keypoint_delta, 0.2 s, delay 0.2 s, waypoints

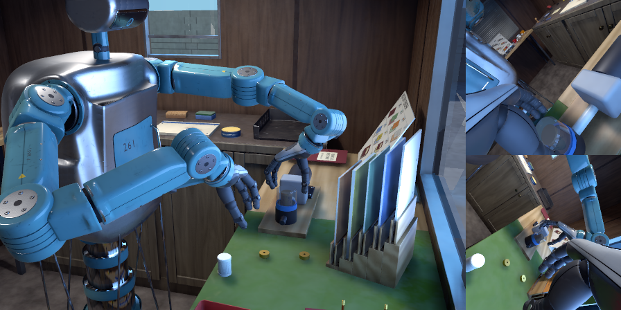R 22 418 839, 37 93 4, 29 -15 94, 50, tips 15 15 124, 21 79 125, 4 80 125. L 145 486 1136, 0 100 1, 88 0 -48, 72, tips 15 -3 125, 21 -90 125, 4 -90 125. Base. Camera 602, -1 33 94, 100 2 0

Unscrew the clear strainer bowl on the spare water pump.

R498501499500500498503497506t500500500i500500500 L500520500475500514525500486t500484499i500519500m500512500 B500500500
